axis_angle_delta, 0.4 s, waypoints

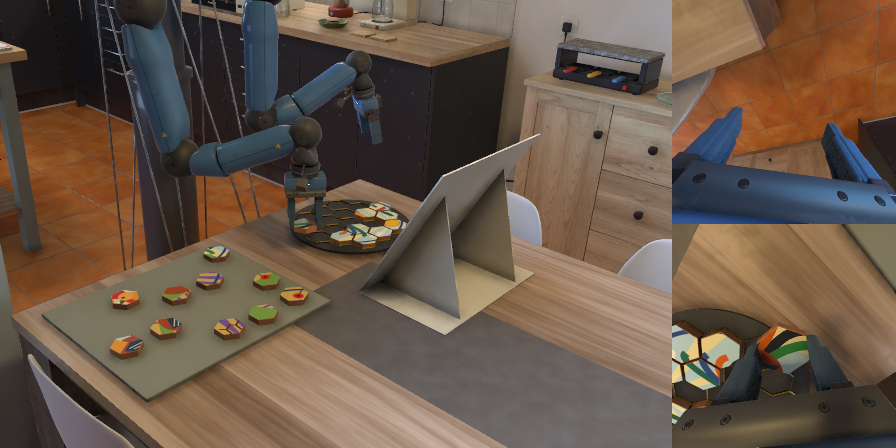R 423 -62 811, 0 -1 -100, -73 -68 0, 53. L 276 466 864, 14 18 -97, -79 62 0, 94. Base. Camera 1376 -1329 1568, -51 75 -43, 82 57 3

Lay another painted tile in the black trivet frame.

right position: 1.5 9.4 -1.0; rotation: 0.01 0.00 1.00 34.5; gripper: 4.3
left position: 0.0 0.0 0.0; rotation: -0.36 0.50 -0.79 0.5
base: 0.0 0.0 0.0
